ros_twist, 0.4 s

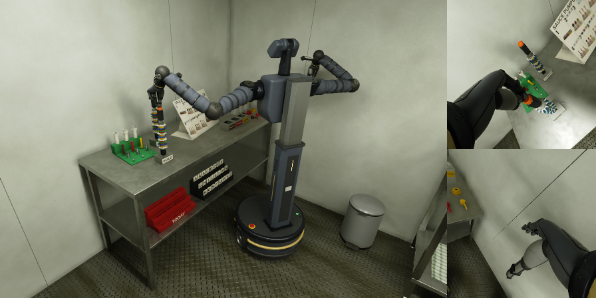R 330 -435 1176, 0 0 -100, 87 -50 0, 96, tips 15 -12 123, 21 106 124, 4 106 125, -13 107 122, -28 104 102. L 120 738 1156, 1 1 -100, -96 -27 -1, 0, tips 14 -49 122, 22 -49 123, 6 -50 123, -10 -42 56, -22 -42 51. Base. Camera -1320 922 1613, 83 -33 -46, -36 -93 2

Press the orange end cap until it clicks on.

right_twist: {linear: {x: 0.000, y: 0.001, z: -0.001}, angular: {x: 0.00, y: 0.00, z: 0.00}}
right_gripper: {position: 0.096}
right_thumb: {thumb_x: 0.000, thumb_y: 0.000, thumb_z: 0.000}
right_index: {index_x: 0.000, index_y: 0.000, index_z: 0.000}
right_middle: {middle_x: 0.000, middle_y: 0.000, middle_z: 0.000}
right_ring: {ring_x: 0.000, ring_y: 0.000, ring_z: 0.000}
right_little: {little_x: 0.000, little_y: 0.000, little_z: 0.000}
left_twist: {linear: {x: 0.010, y: 0.002, z: 0.039}, angular: {x: 0.01, y: -0.05, z: -0.01}}
left_gripper: {position: 0.000}
left_thumb: {thumb_x: 0.000, thumb_y: 0.000, thumb_z: 0.000}
left_index: {index_x: 0.000, index_y: 0.000, index_z: 0.000}
left_middle: {middle_x: 0.000, middle_y: 0.000, middle_z: 0.000}
left_ring: {ring_x: -0.002, ring_y: -0.002, ring_z: -0.002}
left_little: {little_x: 0.000, little_y: 0.000, little_z: 0.000}
cmd_vel: {linear: {x: 0.000, y: 0.000}, angular: {z: 0.000}}
